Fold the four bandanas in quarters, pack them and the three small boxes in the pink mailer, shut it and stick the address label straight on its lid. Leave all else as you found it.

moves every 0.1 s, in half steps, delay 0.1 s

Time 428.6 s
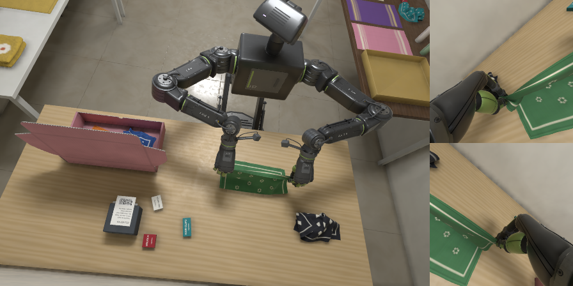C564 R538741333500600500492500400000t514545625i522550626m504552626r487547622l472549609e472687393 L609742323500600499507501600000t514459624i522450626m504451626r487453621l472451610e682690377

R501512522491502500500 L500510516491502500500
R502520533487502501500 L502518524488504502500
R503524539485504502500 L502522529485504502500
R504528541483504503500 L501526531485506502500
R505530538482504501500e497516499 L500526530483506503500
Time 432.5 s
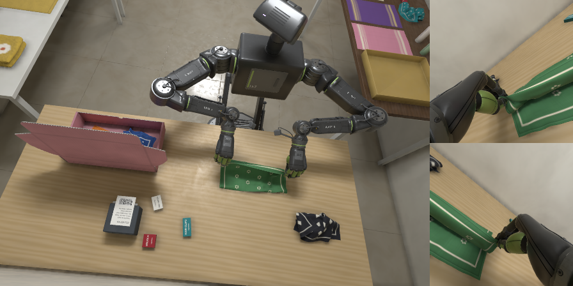C564 R539749342498595470493469405000t513545625i522550626m503552626r487547622l472549609e469692395 L609749331498595470508530595000t514459624i522450626m504451626r487453621l472451610e687699380

R494450448508500498500 L496452459506500499500
R495450446506500499500 L498452455506500499500
R495452446507500501500 L498452455506500499500
R495454446e517472493 L496452456506500499500e486468492
R496450447504500500500 L498450455504500500500
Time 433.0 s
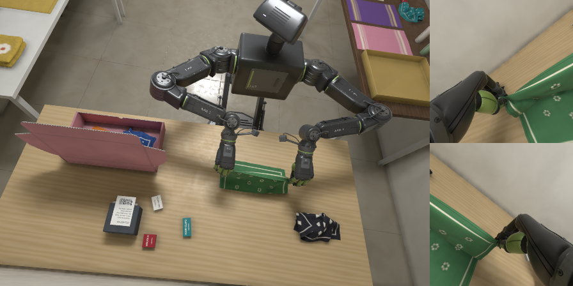C564 R538738329498597476493476403000t513545624i522550626m503552626r487547622l472549609e470687395 L608738320498597476508524597000t514459624i522450626m504451626r487453621l472451610e685693378

R494448453506500499500 L496448456504500500500
R496446456502500499500 L497446461
R496444459 L497444463498500501500
R496440463494502501500 L498442464494500501500
R496438468492502502500e514476497 L499440466493500499500e484476495
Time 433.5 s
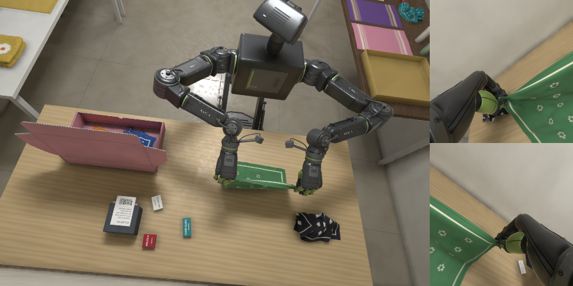C564 R537724316499598478493478403000t513545624i522550626m503552626r487547622l472549609e474680393 L607724308498598478508522597000t514459624i522450626m504451626r487453621l472451610e680686376

R498436467493500499500e514476497 L498434467491500500500e482472496
R496436468493500499500e516478496 L498434467492500502500
R495436471494500501500 L499436469494500501500
R497434474494500501500 L498434471493498499500
R498430476493500499500 L497430474493498499500
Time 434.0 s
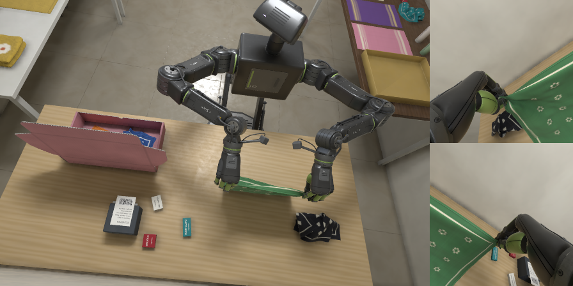C564 R537707306498596472493472404000t513545624i522550626m503552626r487547622l472549609e478674392 L607707298498596472508528596000t514459624i522450626m504451626r487453621l472451610e675680375

R498424476493500499500 L498426476494500501500
R497420479494500501500 L499420478494500501500
R499424482e526470497 L500422479496500500500e472468499
R500446491 L500448488
R500476504500500500500 L501480502500500500500
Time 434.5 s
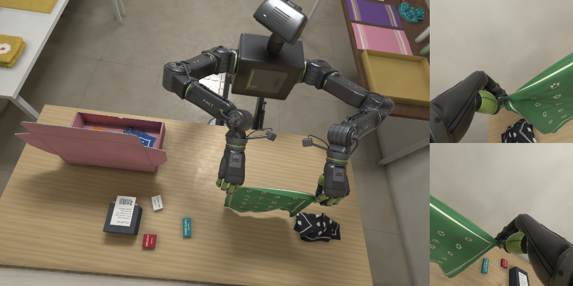C564 R536687299497595468493468406000t513545624i522550626m503552626r487547622l472549609e484667391 L606687291497595468507532594000t514459624i522450626m504451626r487453621l472451610e669672374

R499514528506500499500 L503522521506500499500
R502542549511500499500 L503552537511500499500
R504552557512500498500 L505562545513500499500
R505550554513500499500 L506556547513500499500
R506550552513500499500e485508510 L504552548513500499500e522512506
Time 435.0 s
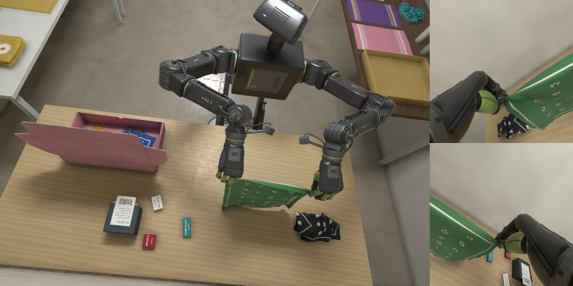C564 R537696311498597477493477403000t513545624i522550626m503552626r487547622l472549609e480669394 L607698300498597477508523597000t514459624i522450626m504451626r487453621l472451610e673675375

R505552550515500498500e485506510 L504552548515500498500e518510508
R504548548515500498500 L505548550515500498500e517510506
R503548546515500498500 L505548550515500498500
R504548548515500498500 L505548550515500498500
R503548551515500498500 L505548550515500498500
